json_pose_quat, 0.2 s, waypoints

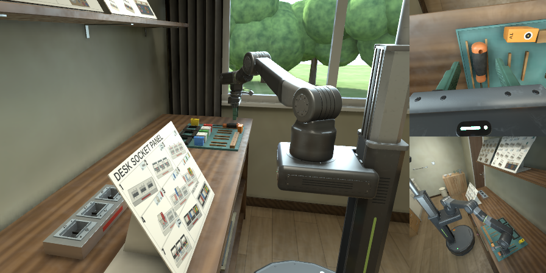R 403 -693 80, 0 0 -100, 1 100 0, 62. Base. Camera 216 1048 541, 20 -93 -32, -98 -21 0
{"arm": {"position": [0.403, -0.693, 0.080], "rotation": [0.001, 0.007, 1.000, 0.001], "gripper": 0.062}, "base": [0.000, 0.000, 0.000]}

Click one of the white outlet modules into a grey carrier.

{"arm": {"rotation": [0.001, 0.007, 1.000, 0.000]}, "base": [0.000, 0.002, 0.000]}
